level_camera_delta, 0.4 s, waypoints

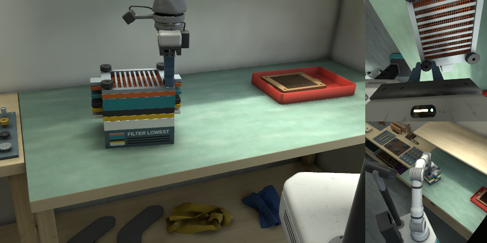R -22 330 886, 2 100 -1, -9 1 100, 27. Camera 1302, 1 45 90, 100 -3 0

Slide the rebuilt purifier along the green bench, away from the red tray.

R452500524500499501473
